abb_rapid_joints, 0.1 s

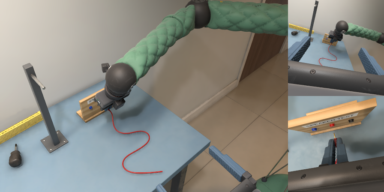R joints 85 23 -87 87 -121 98 106, 915 -60 67, 32 -33 -89, -71 -71 0, 6. L joints 18 50 7 126 -82 51 -11, 681 329 302, 59 -80 -7, -79 -59 17, 110. Torso joints 557. Camera 749 578 708, 4 -74 -67, -100 -6 0
T_ROB_R: MoveAbsJ [84.7,23.4,-87.4,86.7,-121.4,98.2,106.3], vmax, fine, tool0;
T_ROB_R: g_MoveTo 5.6;
T_ROB_L: MoveAbsJ [18.2,50.3,7.1,126.0,-81.9,50.8,-11.4], vmax, fine, tool0;
T_ROB_L: g_MoveTo 110.0;
Set_torso [556.7];

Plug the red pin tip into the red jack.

T_ROB_R: MoveAbsJ [84.7,23.4,-87.5,86.2,-121.5,98.2,106.0], vmax, fine, tool0;
T_ROB_R: g_MoveTo 0.0;
